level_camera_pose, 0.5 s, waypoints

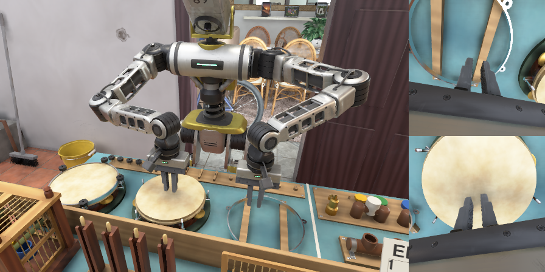R -100 506 598, 0 100 1, -97 0 24, 15. L 143 506 537, 0 100 0, -97 0 24, 16. Base. Camera 1398, 0 48 88, 100 0 0
R475626399500600501403500524015 L536627384500600500403500524016 B500500500

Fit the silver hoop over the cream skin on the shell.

R504627391500600500403500524026 L566628376500600500403500524024
